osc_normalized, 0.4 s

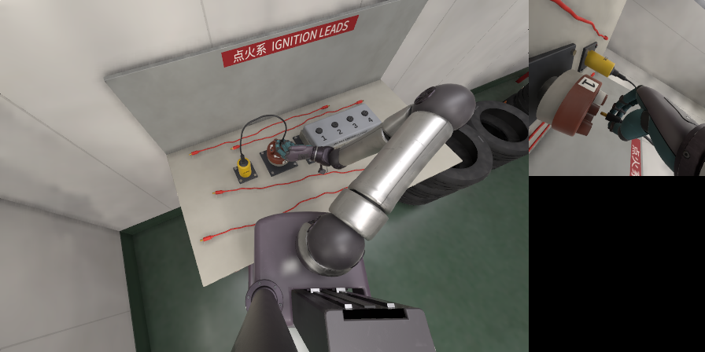R 483 74 147, 82 55 -16, -55 83 4, 9, tips 16 33 124, 23 59 126, 6 56 126, -10 43 56, -22 42 51. Base. Camera 4 151 838, 43 -1 -90, -2 -100 0

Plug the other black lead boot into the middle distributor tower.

[0.013, 0.013, -0.055, -0.007, -0.007, 0.000, 1.00, 0.000, 0.000, 0.000, 0.000, 0.000, 0.000, 0.000, 0.000, 0.000, 0.000, 0.000, 0.000, 0.000, 0.000, 0.000, 0.000, 0.000, 0.000]
